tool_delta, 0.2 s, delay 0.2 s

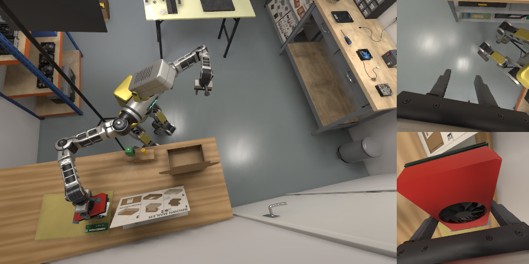R -458 1176 -38, -2 95 -32, 14 -31 -94, 100. L 157 1093 682, 0 100 0, -100 0 1, 50. Base. Camera 1377, 12 93 34, 99 -13 0

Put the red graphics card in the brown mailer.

R611469467488519498490 L500500500500500500500 B500500500
